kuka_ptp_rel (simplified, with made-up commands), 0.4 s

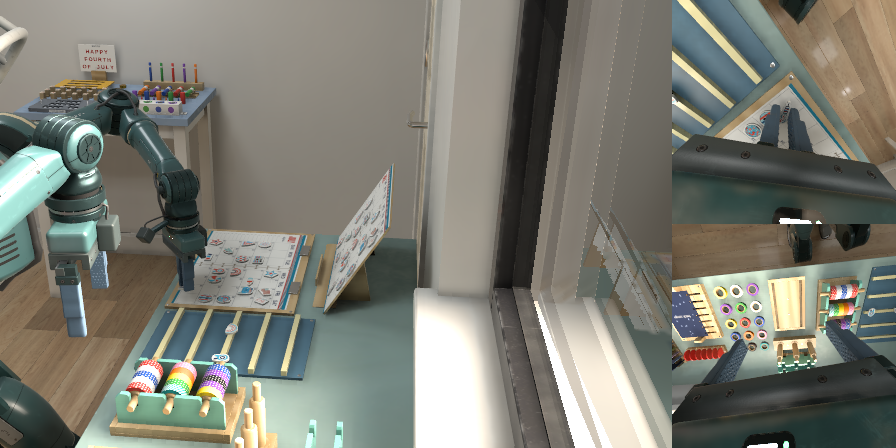R joints 130 68 -94 121 -59 110 -122, 316 -284 295, 0 0 -100, 0 100 0, 110. L joints 97 66 -112 126 -97 75 -90, 354 260 29, 0 0 -100, -49 87 0, 13. Torso joints 325. Base. Camera 576 -1168 795, 5 91 -41, 100 -5 2

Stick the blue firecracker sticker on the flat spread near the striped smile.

L: PTP_REL {A1 -1.05, A2 4.95, A3 -0.43, A4 -2.68, A5 -0.77, A6 -0.84, A7 -7.30}
L: GRIP(10.5)
